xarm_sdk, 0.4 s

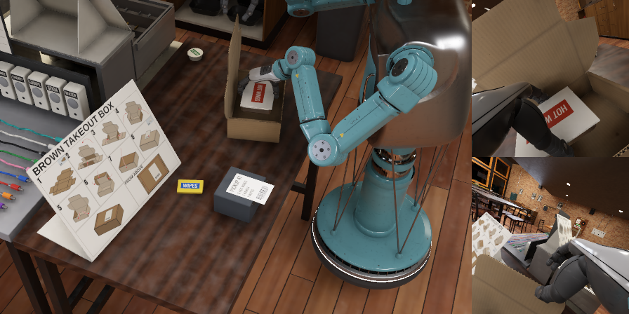R 565 -59 1127, 31 36 -88, 95 -6 31, 45, tips 15 17 124, 21 77 125, 5 77 126. L 482 24 893, 6 -18 -98, -100 7 -7, 93, tips 15 9 123, 21 -102 125, 4 -97 126. Base. Camera 467 1506 2078, 4 -71 -71, -100 -7 2
right.set_servo_cartesian([565.1, -58.6, 1126.6, 160.3, -21.0, 93.7])
right.set_gripper_position(402)
right.move_thumb(14.8, 16.7, 124.4)
right.move_index(21.1, 77.2, 125.1)
right.move_middle(4.5, 77.1, 125.6)
left.set_servo_cartesian([481.5, 24.1, 892.9, -175.8, -10.0, -94.6])
left.set_gripper_position(826)
left.move_thumb(15.0, 8.7, 123.2)
left.move_index(20.8, -102.1, 125.3)
left.move_middle(4.2, -97.0, 125.7)
base.move(0.0, 0.0, 0.0)

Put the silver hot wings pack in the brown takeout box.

right.set_servo_cartesian([563.4, -58.0, 1092.4, 160.4, -21.0, 93.7])
right.set_gripper_position(287)
right.move_thumb(15.5, 24.0, 124.6)
right.move_index(21.1, 70.6, 125.9)
right.move_middle(4.6, 70.7, 125.4)
left.set_servo_cartesian([483.2, 21.0, 832.3, -175.8, -10.0, -95.3])
left.set_gripper_position(692)
left.move_thumb(14.1, -0.2, 124.4)
left.move_index(20.2, -89.5, 127.9)
left.move_middle(4.5, -87.8, 125.6)
base.move(-0.1, 0.0, 0.0)
